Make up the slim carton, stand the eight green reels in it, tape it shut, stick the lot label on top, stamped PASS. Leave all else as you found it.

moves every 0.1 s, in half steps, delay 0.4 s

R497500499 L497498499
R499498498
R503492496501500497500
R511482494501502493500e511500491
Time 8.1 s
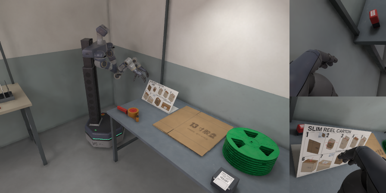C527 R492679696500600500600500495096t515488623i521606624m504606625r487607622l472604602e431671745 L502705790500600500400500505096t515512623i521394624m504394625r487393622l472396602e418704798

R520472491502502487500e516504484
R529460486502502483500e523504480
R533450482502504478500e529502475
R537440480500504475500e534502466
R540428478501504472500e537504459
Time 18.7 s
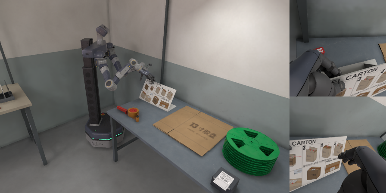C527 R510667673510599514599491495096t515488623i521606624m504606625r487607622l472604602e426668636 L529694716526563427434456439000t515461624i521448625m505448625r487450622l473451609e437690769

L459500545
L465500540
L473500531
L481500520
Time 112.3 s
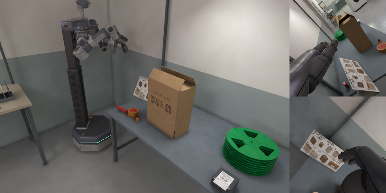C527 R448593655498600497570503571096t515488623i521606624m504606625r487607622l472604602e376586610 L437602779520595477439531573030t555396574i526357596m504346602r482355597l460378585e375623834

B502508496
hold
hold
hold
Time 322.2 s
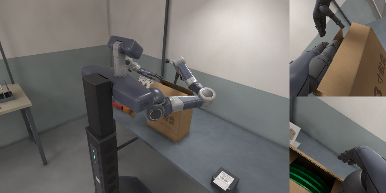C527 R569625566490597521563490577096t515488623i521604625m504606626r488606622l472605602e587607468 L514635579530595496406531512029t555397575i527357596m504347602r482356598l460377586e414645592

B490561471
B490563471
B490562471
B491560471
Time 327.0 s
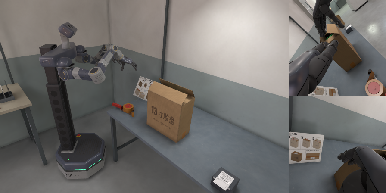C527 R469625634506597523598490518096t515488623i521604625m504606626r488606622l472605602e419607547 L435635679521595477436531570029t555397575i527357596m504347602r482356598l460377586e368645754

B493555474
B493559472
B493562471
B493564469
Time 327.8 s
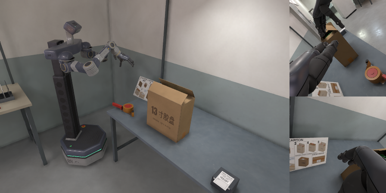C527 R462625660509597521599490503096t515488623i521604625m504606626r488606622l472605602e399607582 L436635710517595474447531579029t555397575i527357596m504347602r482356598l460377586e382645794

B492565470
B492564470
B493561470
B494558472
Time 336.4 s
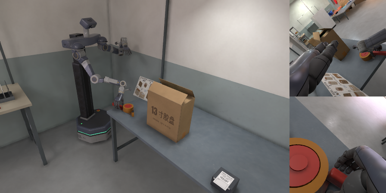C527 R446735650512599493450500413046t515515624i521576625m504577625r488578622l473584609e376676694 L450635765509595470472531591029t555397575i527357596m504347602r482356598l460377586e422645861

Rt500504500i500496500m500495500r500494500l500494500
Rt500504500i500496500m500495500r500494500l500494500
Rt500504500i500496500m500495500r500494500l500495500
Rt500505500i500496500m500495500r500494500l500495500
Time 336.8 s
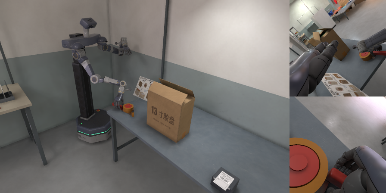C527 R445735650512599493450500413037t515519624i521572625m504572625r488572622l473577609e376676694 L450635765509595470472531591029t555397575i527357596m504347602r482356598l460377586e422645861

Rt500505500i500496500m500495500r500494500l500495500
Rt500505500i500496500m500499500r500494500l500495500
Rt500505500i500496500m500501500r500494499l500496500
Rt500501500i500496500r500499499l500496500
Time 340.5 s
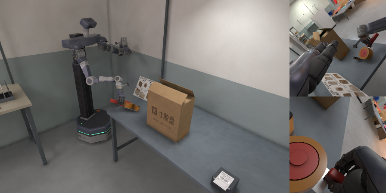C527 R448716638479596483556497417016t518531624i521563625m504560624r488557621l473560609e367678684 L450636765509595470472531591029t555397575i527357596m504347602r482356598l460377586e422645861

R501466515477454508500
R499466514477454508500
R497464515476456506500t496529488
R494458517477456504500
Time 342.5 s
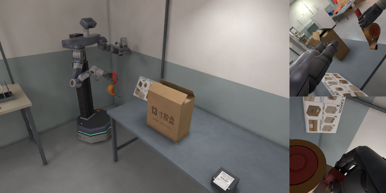C527 R432663651568534434569501572016t516531624i521563625m504561624r488559622l473560609e322686686 L450636765509595470472531591029t555397575i527357596m504347602r482356598l460377586e422645861

R472476495492480493500
R486488499496490497500
hold
R498498501
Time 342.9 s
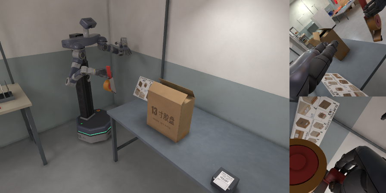C527 R420652651589518457543505590016t516531624i521563625m504561624r488559622l473560609e313682682 L450635765509595470472531591029t555397575i527357596m504347602r482356598l460377586e422645861

hold
R498498501498500501500t497528488i499483494m501492497r501495498
hold
R493496495500502500500 L498490501
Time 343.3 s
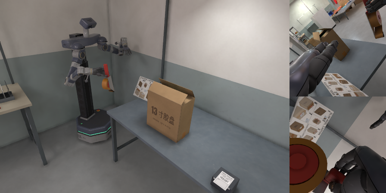C527 R416649651593513465534506594016t516531624i521563625m504561624r488560622l473560609e311681680 L450636765509595470472531591029t555397575i527357596m504347602r482356598l460377586e422645861

R485492485504502498500e510506506 L498476501500498500500
R471486464511504494500e521512509 L496462493503496501500
R457480442516508491500e516508505 L492448477505494502500
R446476422520512491500e503498494 L485450449506492503500
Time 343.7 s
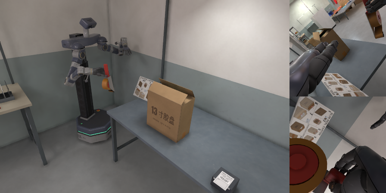C527 R416649651593514465534507594016t516531624i521563625m505561625r488559622l473560609e311681680 L450635765509595470472531591029t555397575i527357596m504347602r482356598l460377586e422644861

R438474413522512490500e505494484 L479468420506490503500
R436472409523512487500 L476488402506490503500
R437470411523512487500 L473496394506490503500
R438470413523512487500 L471498390506490503500e553426402
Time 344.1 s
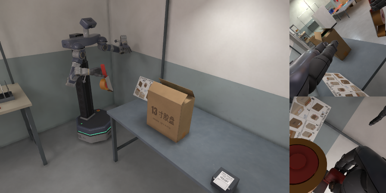C527 R409646641592513462539496592016t516531624i521563625m505561625r488559622l473560609e314682680 L449626762509596473469528591029t555397575i527357596m504347602r482356598l460377586e431631858

R437470414524514489500 L471498390506490503500e543428396
R436470412524514489500 L472498392505490502500e532438384
R437470414521512488500 L473498394505490502500e521448381
R438472416521512488500 L473500394506490503500e510456381
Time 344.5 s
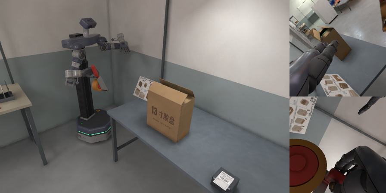C527 R396640621589512456545477586016t515531624i521562625m505561625r488560622l473560609e313679674 L444624740507598480461522590029t555397575i527357596m504347602r482356598l460377586e444614839

R438470416523514487500 L475500393506490503500e498462376
R438470416524514489500 L475500393506490503500e487470377
R438470416524512489500t500530488i499486495m500493497r500495498l500499500 L473500394504492503500e476478378
R439470417523512487500 L473500394504492503500e466484380
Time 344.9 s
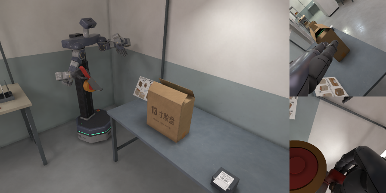C527 R382634600586513451550458576016t514530624i521561625m505561625r488560622l473560609e310671667 L438624715506599486454516587029t555397575i527357596m504347602r482356598l460377586e448601813

R443470422521512488500 L476498394506490503500e454490379
R454474436518510490500 L475500397506490503500e444492387
R469480460511508494500 L476502402505492502500
R483488482505506497500 L482500421504492503500
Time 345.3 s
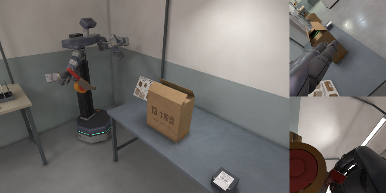C527 R368629581583515446552441562016t513530624i521561625m505561624r488561622l473560609e307661658 L432624691505599491448510585029t555397575i527357596m504347602r482356598l460377586e443595786

R494492497t502530488i500487495l500498499 L488502449
L496502477500498500500
hold
R498496505502500499500 L502500504
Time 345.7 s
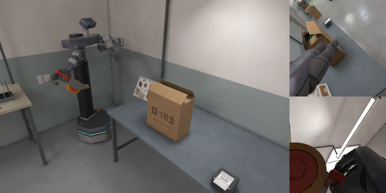C527 R359625568580516442551431552016t513529624i520561625m505561624r487561622l472560609e307654653 L426623668503600496442504581029t555397575i527357596m504347602r482356598l460377586e430594763

Rt503530488l500499500 L499500503500500500500
hold
hold
hold
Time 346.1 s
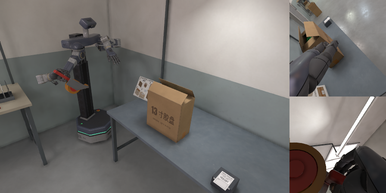C527 R358624567579517442552431551016t513529624i521560625m505561624r487561622l472560609e307654653 L425624662502600497440504580029t555397575i527357596m504347602r482356598l460377586e427595760

L499498507
R500494509
R501496511t504530488 L499496507
R499496507
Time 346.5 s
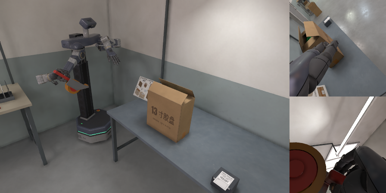C527 R358625567580517442552431550016t514529624i521561625m505561624r487561622l473560609e307654653 L425624662502600498440503580029t555397575i527357596m504347602r482356598l460377586e427595759

L498498505
hold
hold
hold
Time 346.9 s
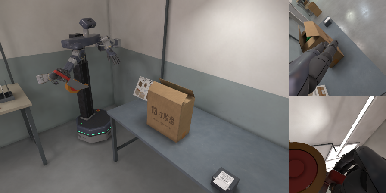C527 R359624568580517442552431550016t514529624i521561625m505561624r487561622l473560609e307655654 L425624662502600497440503580029t555397575i527357596m504347602r482356598l460377586e427595760

Le498516492
Le498534483
Le496536480
Rt505531488l500498500
hold
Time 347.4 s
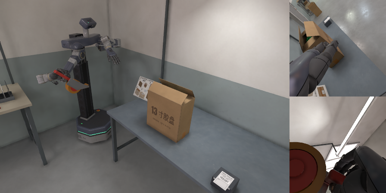C527 R359624568580517442552431550016t514529624i521561625m505561624r487561622l473560609e307655654 L426624663502600497440503580029t555397575i527357596m504347602r482356598l460377586e427596760

hold
hold
B500498502
B502491506
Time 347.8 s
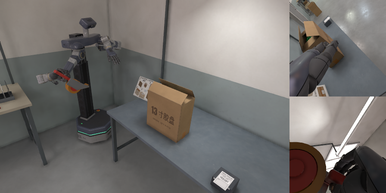C527 R359624568580517442552431550016t515529624i521561625m505561624r488560622l473560609e307654654 L425624662502600498440503580029t555397575i527357596m504347602r482356598l460377586e427601758

B504482511
B505474516
B507467522
B509460526
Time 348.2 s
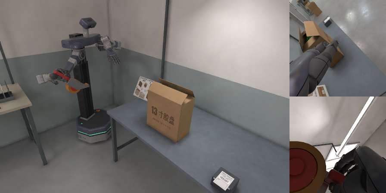C527 R359624568580517442551431551016t515529624i521561625m505561624r488560622l473559609e307655653 L426624663502600497440503580029t555397575i527357596m504347602r482356598l460377586e427601758

B510454530
B511450533
B512448535
B512446536
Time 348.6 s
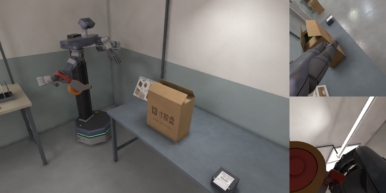C527 R366624558582517446549431553016t515529624i521561625m505561624r488560622l473559609e311654641 L428624656502600498436503577029t555397575i527357596m504347602r482356598l460377586e425601751

B512445536
B512446536
B512448534
B511452531
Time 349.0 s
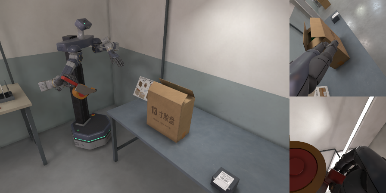C527 R383624540587517454543431558016t515529624i521561625m505561624r488560622l473559609e320654618 L435624644503600498429503570029t555397575i527357596m504347602r482356598l460377586e423601738

B510457528
B508463525
B506469521
B505477515
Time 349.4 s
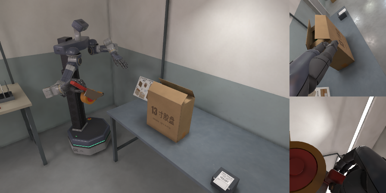C527 R407625521592517465536431562016t515529624i521561625m505561624r488560622l473559609e335655588 L446624630503600498421503561029t555397575i527357596m504347602r482356598l460377586e422601721

B503486509
B501494504
B499495504
B498489508
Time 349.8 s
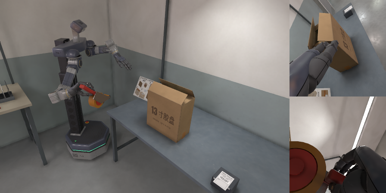C527 R422625511594517472532431565016t515529624i521561625m505561624r488560622l473559609e344655574 L453624623503600498417503555029t555397575i527357596m504347602r482356598l460377586e422601713

B497480514
B496471519
B494464524
Rt505531488m499494498l501499499 B493457529
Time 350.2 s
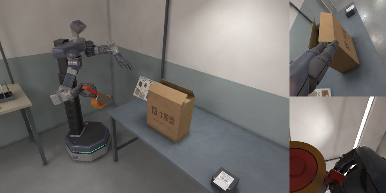C527 R425624510595517474530431566016t515529624i521561625m505561624r488560622l473559609e346655571 L454623622503600498416503554029t555397575i527357596m504347602r482356598l460377586e422601711

B493452533
B493449535
B492447537
B492445538
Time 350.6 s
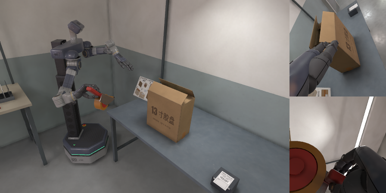C527 R433625502596517480526431567016t515529624i521561625m505561624r488560622l473559609e352654557 L455624616503600499413503548029t555397575i527357596m504347602r482356598l460377586e417601701

B493445538
B493446537
Rl499500500 B493449535
B493454532
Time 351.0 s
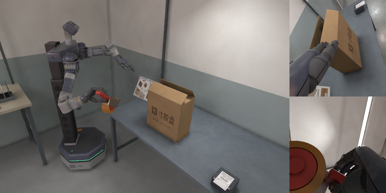C527 R450624492598517490519431570016t516530624i521561625m504561624r488560622l474559608e363654536 L459624607503600499408503538029t555397575i527357596m504347602r482356598l460377586e411601688

B494460529
B494466524
B495473519
B497481513
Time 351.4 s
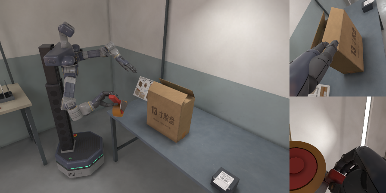C527 R467625482599517501511431571016t516530624i521561625m504561624r488560622l473559608e376655518 L464624598503600499404503528029t555397575i527357596m504347602r482356598l460377586e407601674

B499489507
B500495503
B500493505
B501485511
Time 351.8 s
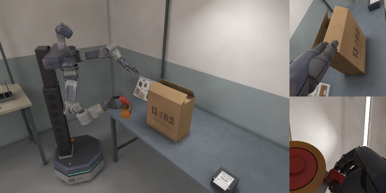C527 R478624478598517508506431572016t516530624i521561625m504561625r488560622l473559608e383655509 L467624594503600500402503521029t555397575i527357596m504347602r482356598l460377586e405601667

B501475517
B501466523
B502459528
B503454531
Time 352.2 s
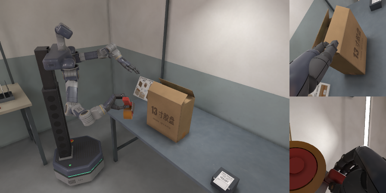C527 R481624479598517510504431572016t516530624i521561625m504561625r488560622l473559608e387655506 L468623594503600499402503519029t555397575i527357596m504347602r482356598l460377586e406601664

B504450534
B504447537
B504446538
B503446538
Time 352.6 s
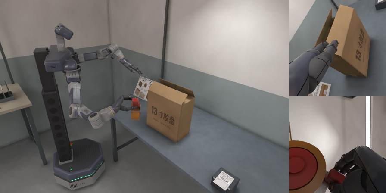C527 R497625474597517517499431572016t516530624i521561625m504561625r488560622l473559608e402654495 L475624588503600500401503512029t555397575i527357596m504347602r482356598l460377586e408601653

B503447536
B503450534
B503455531
B503460528
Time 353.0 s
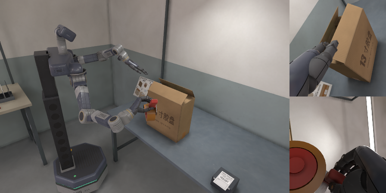C527 R521624473594517528491431572016t516530624i521561625m504561625r488560622l473559608e425654482 L486624584503600500400503501029t555397575i527357596m504347602r482356598l460377586e412601641

B502467523
B502475518
B501483512
B500492506
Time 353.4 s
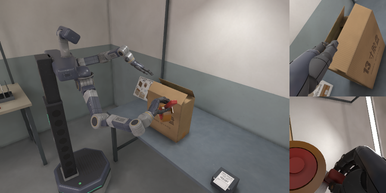C527 R543625473591517538484431570016t516530624i521561625m504561625r488560622l473559608e445655474 L497624580503600501400503491029t555397575i527357596m504347602r482356598l460377586e417601630

B499495503
Rt503530488 B497491507
B494481514
B491471521
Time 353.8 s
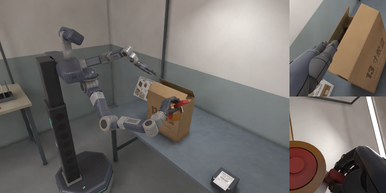C527 R554625475589517542480431569016t516530624i521561625m504561625r488560622l473559608e453655471 L502624579503600501401503486029t555397575i527357596m504347602r482356598l460377586e419601627

B489463526
B487456530
B486451534
B485448538
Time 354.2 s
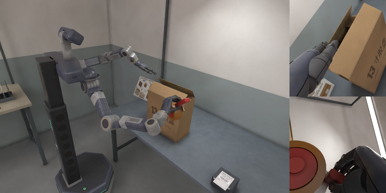C527 R557624476588517545478431569016t516530624i521561625m504561625r488560622l473559608e459654467 L502623579503600500402503483029t555397575i527357596m504347602r482356598l460377586e419601620

B485447539
B485446539
B485447538
B486449536
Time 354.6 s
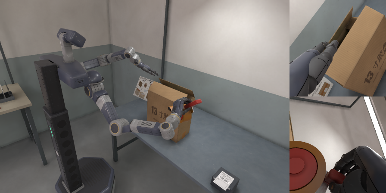C527 R572624475583517553472431566016t515530624i521561625m504561625r488560622l473559608e476654457 L508624571503600501404503473029t555397575i527357596m504347602r482356598l460377586e420601606

B487453533
Ri498486495m501493497 B488459529
B490467525
B492475519
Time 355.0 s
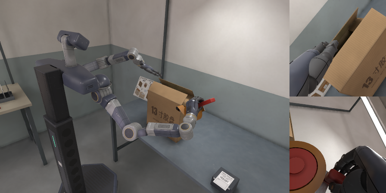C527 R590625478576517563464431562016t515530624i521561625m504561625r488560622l473559608e496654448 L515624566503600501408503462029t555397575i527357596m504347602r482356598l460377586e423601590

B495484512
B498493505
B506497501
B518495500
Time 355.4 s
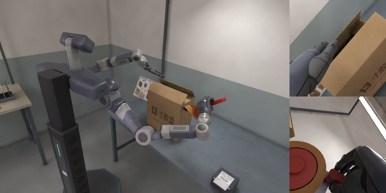C527 R603625481570517569459431559016t515530624i520561625m504561625r488560622l473559608e510655444 L520624562503600502411503454029t555397575i527357596m504347602r482356598l460377586e426601580

B532491500
B540488500
B543487500
B538488500
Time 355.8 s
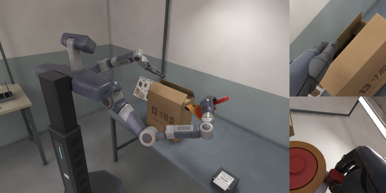C527 R605624482570516570458431558016t515530624i520561625m504561625r488560622l473559608e514655446 L521623563503600502412504453029t555397575i527357596m504347602r482356598l460377586e429601581

B527491499
B512496500
hold
hold
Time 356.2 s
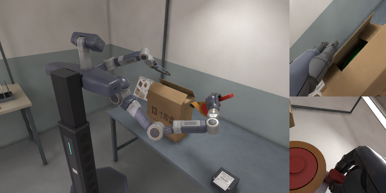C527 R620625496569517570458431559016t515530624i520561625m504561625r488560622l473559608e528654458 L537625576502600502412503453029t555397575i527357596m504347602r482356598l460377586e443601592

hold
hold
hold
hold
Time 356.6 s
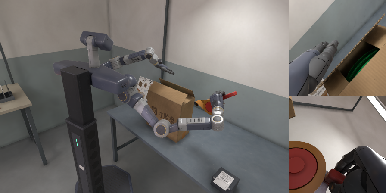C527 R623624499570517570458431559016t515530624i520561625m504561624r488560622l473559608e530655460 L540624579503600502412503453029t555397575i527357596m504347602r482356598l460377586e445600595

hold
hold
hold
R500512504 L499508503
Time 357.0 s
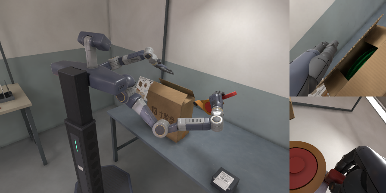C527 R624625499569517570458431559016t515530624i520561625m504561624r488560622l473559608e530654460 L540624579502600502412503453029t555397575i527357596m504347602r482356598l460377586e446601594

R506534511 L504522507
R510560518 L508534510500498500500
R513574520500498500500 L509540511
R510562515 L507534508
